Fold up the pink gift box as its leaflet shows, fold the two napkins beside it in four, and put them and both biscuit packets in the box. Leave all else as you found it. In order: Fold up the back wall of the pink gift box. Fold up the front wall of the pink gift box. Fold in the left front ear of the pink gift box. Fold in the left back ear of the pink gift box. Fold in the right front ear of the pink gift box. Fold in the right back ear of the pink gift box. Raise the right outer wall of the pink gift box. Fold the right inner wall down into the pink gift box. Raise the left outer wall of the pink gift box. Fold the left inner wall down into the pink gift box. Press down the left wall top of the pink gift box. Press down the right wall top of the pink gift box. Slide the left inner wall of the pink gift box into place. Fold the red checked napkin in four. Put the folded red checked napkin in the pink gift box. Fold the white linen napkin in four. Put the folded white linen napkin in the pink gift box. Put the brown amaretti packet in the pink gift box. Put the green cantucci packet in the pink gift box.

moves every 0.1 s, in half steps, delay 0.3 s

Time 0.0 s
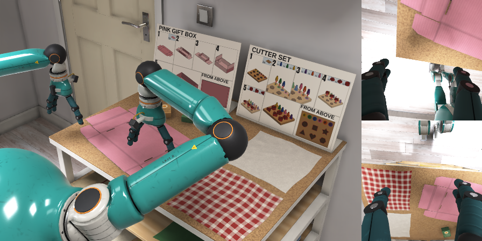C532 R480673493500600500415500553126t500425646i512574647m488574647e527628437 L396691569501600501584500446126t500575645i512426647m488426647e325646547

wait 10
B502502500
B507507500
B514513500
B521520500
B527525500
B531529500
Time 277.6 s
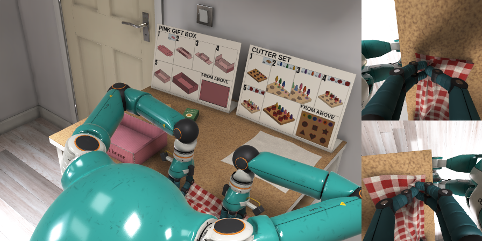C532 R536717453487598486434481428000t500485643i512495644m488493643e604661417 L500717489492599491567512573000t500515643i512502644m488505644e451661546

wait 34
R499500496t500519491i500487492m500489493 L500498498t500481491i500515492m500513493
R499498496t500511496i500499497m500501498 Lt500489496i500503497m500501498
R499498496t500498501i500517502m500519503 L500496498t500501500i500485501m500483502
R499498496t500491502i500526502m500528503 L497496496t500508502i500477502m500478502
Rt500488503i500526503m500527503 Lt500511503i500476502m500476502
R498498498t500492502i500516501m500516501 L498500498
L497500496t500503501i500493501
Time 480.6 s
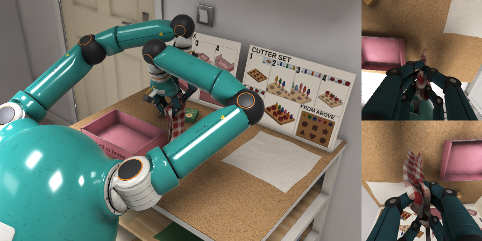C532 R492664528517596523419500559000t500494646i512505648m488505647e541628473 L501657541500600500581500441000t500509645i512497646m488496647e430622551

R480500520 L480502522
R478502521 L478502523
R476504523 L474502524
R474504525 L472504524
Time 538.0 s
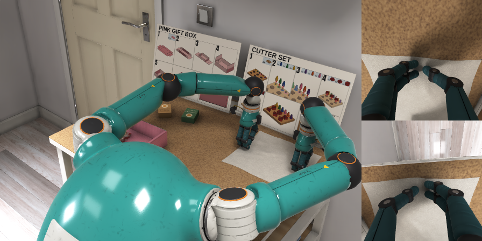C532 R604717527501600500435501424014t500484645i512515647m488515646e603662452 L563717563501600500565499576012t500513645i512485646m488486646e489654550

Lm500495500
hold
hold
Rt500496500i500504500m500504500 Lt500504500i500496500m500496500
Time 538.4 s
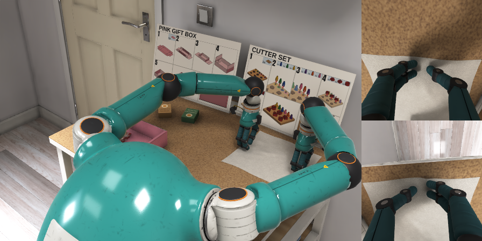C532 R604717528501600500435501424020t500481645i512518647m488518646e603662453 L563717563501600500565499576020t500519646i512482646m488482647e489654550

hold
hold
hold
hold
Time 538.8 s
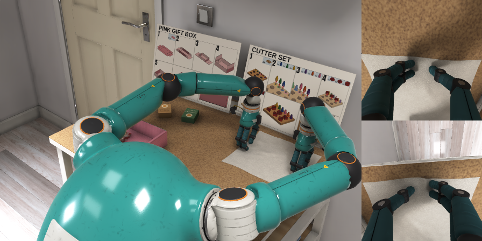C532 R604717528501600500435501424031t500476645i512523647m488523646e603662453 L563717563501600500565499576030t500524646i512477646m488477647e489654550

R500502500 L500502500
hold
R500504500 L500504500
R500504500 L500504500
R500504500 L500504500
R500504500
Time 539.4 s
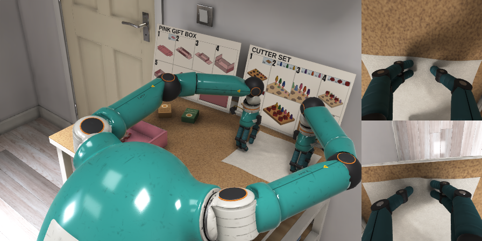C532 R604717528501600500435501424034t500474645i512525647m488525646e603662453 L563717563501600500565499576034t500526646i512475646m488475647e489654550

L500502500
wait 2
L500502500
R500506500 L500506500m500499500
R500510500 L500510500
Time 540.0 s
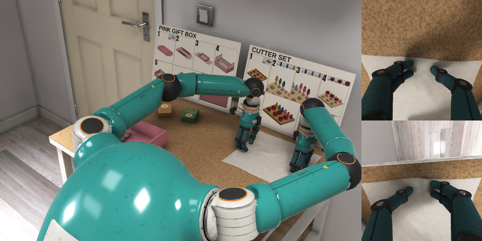C532 R604718528501600500435501424034t500474645i512525647m488525646e603663453 L563718563501600500565499576034t500526646i512475646m488476646e489654550

R500510500 L500510502i500499501
hold
Rm500501501 L500512502m500498501
Rt500501500 Li500498501
L500510502
hold
Ri500501501
hold
Li500498502
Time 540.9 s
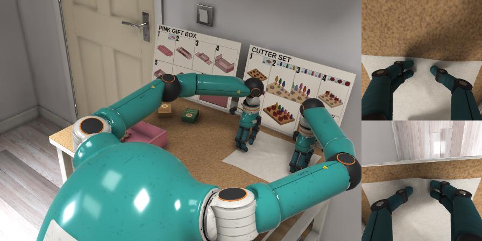C532 R603718527501600500435501424034t500473645i512524646m488525646e603663453 L563718563501600500565499576034t500526646i512476646m488476646e489655550

Ri500502501
Rm500502501 Lm500497502
hold
Rt500501500 Li500497501
R500512500498500502500 L500512500500500502500m500497501
hold
R500510500m500502501
L500510502
hold
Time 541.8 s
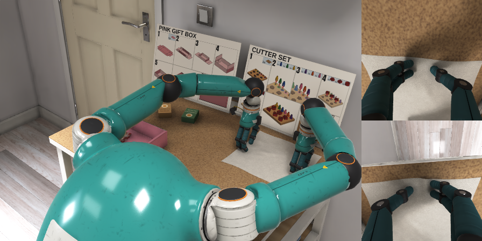C532 R604718528500600500435500424034t500474645i512525647m488525647e603663453 L563718563500600500565500576034t500526646i512476647m488475647e490655549

Ri500502501 L500510500500500500500
Lm500497500
hold
Rm500502501
Li500497501
Rt500501500i500500501m500500501 Li500499501m500499501
Rt500505499i500496499m500496499 L500510500t500494498i500504499m500504499
Rt500509497i500493498m500493498 Lt500489497i500508498m500508498
Rt500510497i500492498m500492498 Lt500486495i500510497m500510497
Rt500510497i500491498m500492498 Lt500487496i500512497m500512497
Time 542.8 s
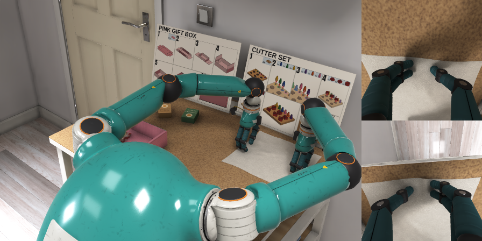C532 R604718528500600500435500424033t500474645i512525647m488525647e603663453 L563718563500600500565500576035t500526646i512475646m488474647e490655549

R502510502t500510497i500489498m500491498 L503508504t500489496i500513497m500510497
Rt500506499m500494499 L502508502t500495499i500509498m500506499
R502502502500500500500t500491503i500500501m500506502 L502502502500500500500t500500501i500504500m500501501
Rt500489504i500503502m500510503 Lt500502502i500503501m500500502
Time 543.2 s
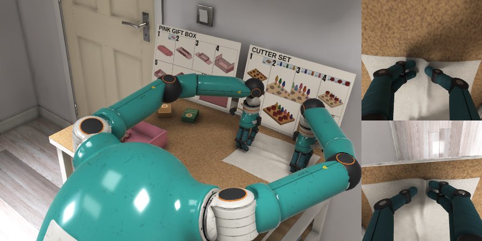C532 R603718527500600499435499424019t500484643i512522646m488518645e603663453 L563719562500600499565501576013t500513641i512482644m488483644e490655549

Ri500505503m500511503 Lt500501502i500503501m500501501
Rt500495502i500505502m500507502 L500502500t500499501i500504500m500502500
Rt500495502 Lt500497500i500505500m500503500
Rt500498501m500504501 Lt500498500i500504500m500502500
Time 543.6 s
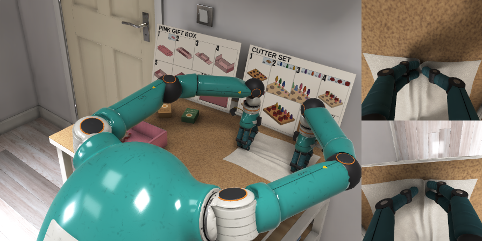C532 R603718527499600499435499424019t500482644i512518646m488517646e603663453 L563719563500600499565501576005t500509641i512487644m488488644e490655549

Ri500505501m500504501 Lt500501501i500502500m500500501
Lt500503502i500501500m500499501
Rm500503501
R500508500 L500506502t500503502i500500501m500498501
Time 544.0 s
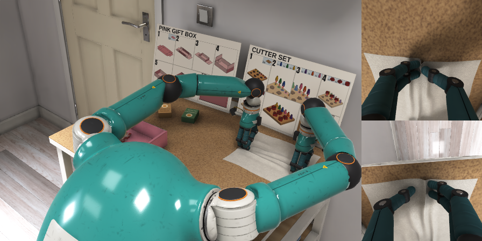C532 R603718527500600499435499424026t500478645i512520647m488521647e603663453 L563719562500600499565501576001t500507642i512489645m488490644e490655549

R500510500500500500500m500502501 L500508500t500506502i500497501m500496501
Lt500508502i500496501m500495501
L500508502500502500500t500509503i500495502m500494502
L500510502t500509503i500494502m500494502
Lt500509503i500494502m500494502
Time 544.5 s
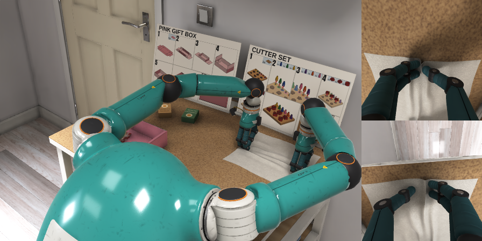C532 R603718527500600500435500424026t500478646i512521646m488522647e603663453 L563718562500600500565500576004t500510643i512489645m488489645e490655549

Rm500501501 L500510500t500510503i500493502m500494502
Lt500510503m500493502
Lt500510503i500493502
Lt500510503m500493502
Ri500503502 Lt500510503i500494503m500494503
Rm500501501 Lt500510503i500494503
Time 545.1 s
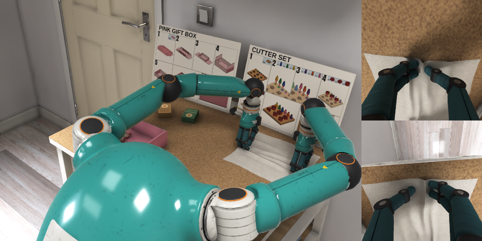C532 R603718527500600500435500424026t500478646i512521646m488521647e603663453 L563718562500600500565500576012t500515644i512486646m488486646e489655549

Rt500505500i500496500m500495500 Lt500499501i500502501m500502501
Ri500495500 Lt500496500i500505500m500505500
Rt500506500i500494500m500494500 L500512500t500495500i500505500m500505500
R502510502t500506500i500494500m500494500 L500510500t500499500i500506500m500506500
Rt500506499i500494499m500494499 Li500501500m500506500
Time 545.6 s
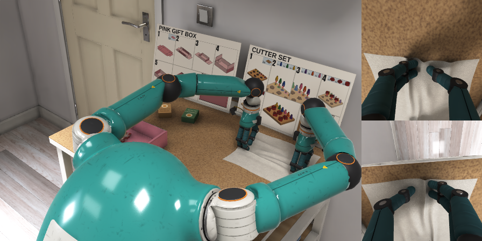C532 R603718527500600500435499424025t500478646i512520647m488521647e603663453 L563718562500600500565500576017t500518645i512485647m488485647e489655549

R503508504t500506499i500499499m500498499 Li500501499m500506499
Rt500506500 Lm500506499
L500510502m500506500
R502508502t500505500i500499500
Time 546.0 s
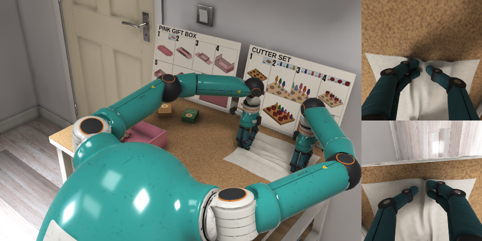C532 R603718527499600499435499424016t500485646i512518647m488518647e603663453 L563718562500600500565500576012t500517646i512486647m488491647e490655549

Rt500505500i500499500 Lt500499500i500501500m500502500
Rt500506500 Lt500492497i500506498m500505497
R500510500t500506499 Lt500485494i500511496m500510495
Rt500507499 Lt500480491i500515494m500513493
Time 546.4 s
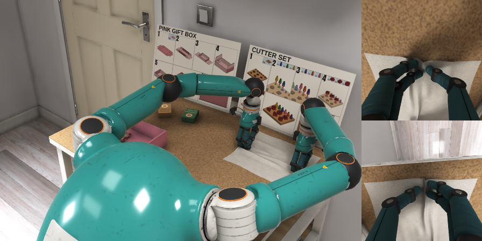C532 R603718527500600500435500424011t500490646i512519647m488517647e603663453 L563718562500600500565500576009t500516646i512486647m488496647e489655549

Rt500508496i500494498m500495498
R497510496t500515492i500488496m500489496 L500506500i500510496m500510495
Rt500520488i500485494m500485494 L500506500
Rt500516491m500488496 L500508500
